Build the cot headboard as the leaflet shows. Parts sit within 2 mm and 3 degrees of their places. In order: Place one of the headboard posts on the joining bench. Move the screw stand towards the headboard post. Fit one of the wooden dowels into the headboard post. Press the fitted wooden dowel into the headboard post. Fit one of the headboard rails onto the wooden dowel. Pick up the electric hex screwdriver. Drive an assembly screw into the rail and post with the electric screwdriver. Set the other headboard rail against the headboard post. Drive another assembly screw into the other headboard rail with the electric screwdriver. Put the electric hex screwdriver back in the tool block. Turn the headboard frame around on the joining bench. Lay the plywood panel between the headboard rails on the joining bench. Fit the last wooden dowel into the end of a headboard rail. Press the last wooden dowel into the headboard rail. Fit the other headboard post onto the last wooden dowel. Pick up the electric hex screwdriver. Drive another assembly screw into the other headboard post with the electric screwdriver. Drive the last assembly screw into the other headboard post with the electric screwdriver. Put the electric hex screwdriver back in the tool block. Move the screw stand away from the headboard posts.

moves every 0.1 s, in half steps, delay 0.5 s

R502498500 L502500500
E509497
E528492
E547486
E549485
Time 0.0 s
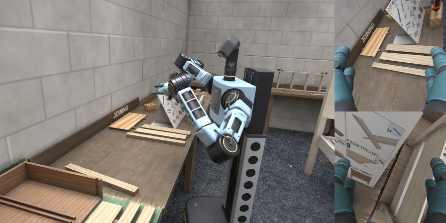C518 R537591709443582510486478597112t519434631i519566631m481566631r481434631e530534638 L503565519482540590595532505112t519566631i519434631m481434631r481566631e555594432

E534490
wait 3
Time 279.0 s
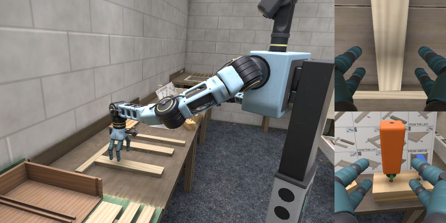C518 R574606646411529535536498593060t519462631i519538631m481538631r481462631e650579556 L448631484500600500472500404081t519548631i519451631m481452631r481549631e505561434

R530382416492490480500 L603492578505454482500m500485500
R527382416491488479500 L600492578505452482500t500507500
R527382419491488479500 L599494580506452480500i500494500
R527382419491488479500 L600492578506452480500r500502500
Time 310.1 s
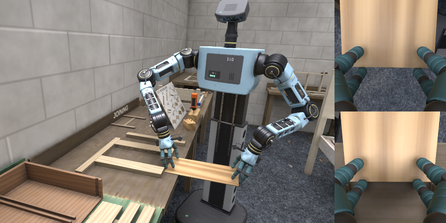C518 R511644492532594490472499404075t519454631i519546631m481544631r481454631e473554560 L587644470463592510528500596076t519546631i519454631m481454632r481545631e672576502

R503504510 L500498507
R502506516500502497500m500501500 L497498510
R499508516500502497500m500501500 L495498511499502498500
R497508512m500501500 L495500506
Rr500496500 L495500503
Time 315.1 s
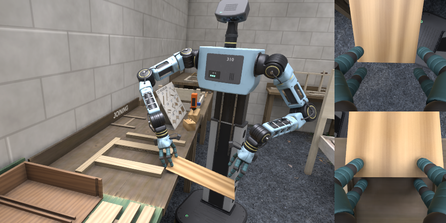C518 R510644494533594491473500404076t519454631i519546630m481546631r481455631e472554562 L584644473464593510527500596076t519546631i519454631m481454632r481546631e670578503

L522536486511500539500
L521536488511500539500
L518540487510500537500
L513544491508500536500
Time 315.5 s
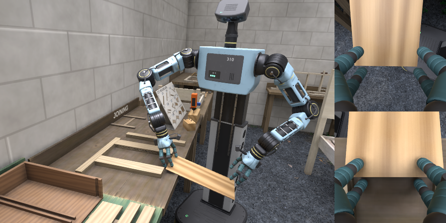C518 R510644494533594491473500404076t519454631i519546631m481546631r481455631e472554562 L586648472448584516528499596076t519546631i519454631m481454632r481546631e673576504

Ri500500499 L504546495507498530500
L496546501504498519500
L488544504501500512500
R498502504 L485540506
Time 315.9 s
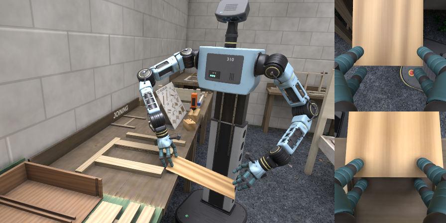C518 R510644494533594491473500404076t518454631i519546631m481546631r481455631e472554562 L589654470432570521528499596076t519546631i519454631m481454632r481546631e673576505

Rt500500501 L489528505
Ri500500501
hold
hold
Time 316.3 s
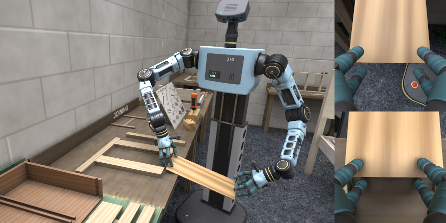C518 R510644494533594491473500404076t518454631i519546631m481546631r481455631e472554562 L590662469421557523528499596076t519546631i519454631m481454632r481546631e666581506

L498500501
hold
Rt500500499 L497498502
L495498503
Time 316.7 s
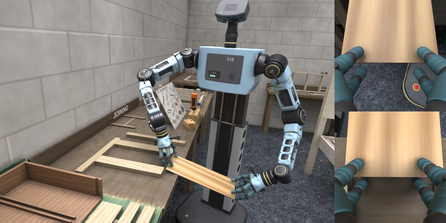C518 R509644494533594491473500404076t519454632i519546631m481546631r481455631e472554562 L588666469420556523528500596076t519546631i519454631m481454632r481546631e661584505

L492496503
L491496504
L488496504
L487496507
Ri500500499 L491494504499500498500
L495490503
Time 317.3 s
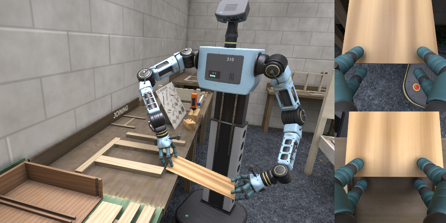C518 R509644494533594491473500404076t519454631i519546631m481546631r481455631e472554562 L588666469421556523528500596076t519546631i519454631m481454632r481546631e661584505

L500486500499500496500
Rt499499500 L503480500499500491500
L504476502497500490500m500500499
Ri500500501 L504472502497500490500
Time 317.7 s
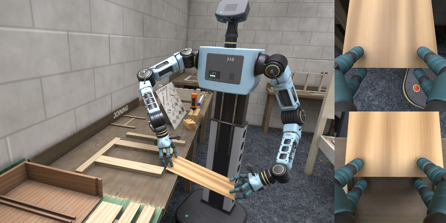C518 R509644494533594490473500404076t519454631i519546631m481546631r481455631e472554563 L586666470421556523528500596076t519546631i519454631m481454632r481546631e661584505

L503474500496500491500
L503478500497500492500
Rt501501500 L503486500
L501492502
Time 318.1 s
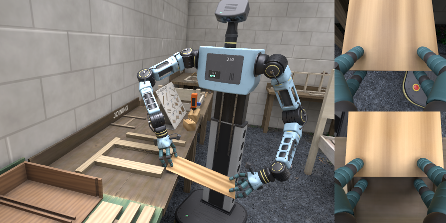C518 R509644494533594491473500404076t518454631i519546631m481546631r481455631e472554562 L586663470423559523528500596076t519546631i519454631m481454632r481546631e664583506

hold
Lm500500501r500499500
hold
hold
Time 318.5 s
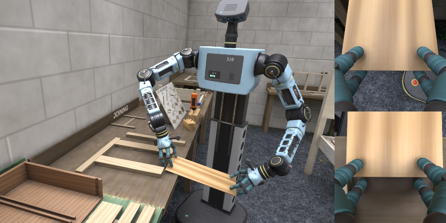C518 R509644494533594491473500404077t518453631i519546631m481546631r481455631e472554562 L586660470426563522528500596076t519546631i519454631m481454631r481546631e667581506

R499498496500502500500
R500498490501502502500
R502498489
R505498494
R508498497 L498498501
R507500500 L497498502
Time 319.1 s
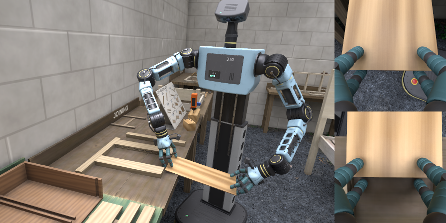C518 R509644494533594491473500404076t519454631i519546631m481546631r481455631e472554562 L586659470426564522528500596076t519546631i519454631m481454631r481546631e668580506

R509500499 L493498505
R510500500 L493496505
L495492503499500498500m500500499r500500499
Rr500499500 L497486502499500496500
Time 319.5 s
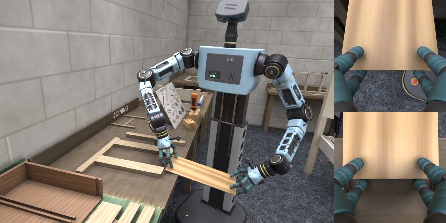C518 R509644492532594491472500404076t519454631i519546631m481546631r481455631e473554561 L586659470426564522528500596076t519546631i519454631m481454632r481546631e668580506

R506498501 L500474503497500492500r500501500
R507498500 L501464502497500490500t499500500
L504456502495500486500
R509498499 L503452500496500484500
